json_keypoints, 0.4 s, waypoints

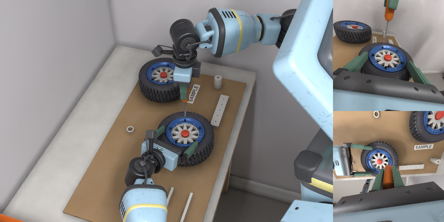R 571 -66 211, 0 1 -100, 47 -88 -1, 22. L 537 16 98, 10 -96 -27, -99 -11 0, 110. Base. Camera 43 627 1078, 45 -51 -74, -78 -63 -4
{"right": {"points": [571.1, -66.6, 330.7, 561.5, -47.1, 210.8, 581.2, -84.2, 210.6]}, "left": {"points": [524.7, 130.5, 129.9, 472.6, 8.7, 97.6, 601.4, 22.5, 97.6]}, "base": [0.0, 0.0, 0.000]}

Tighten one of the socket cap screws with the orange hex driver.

{"right": {"points": [573.1, -67.6, 312.0, 568.5, -57.9, 192.1, 578.0, -75.6, 191.9]}, "left": {"points": [524.9, 129.8, 126.3, 472.1, 8.6, 93.0, 601.0, 21.9, 92.1]}, "base": [-0.1, -0.1, 0.000]}
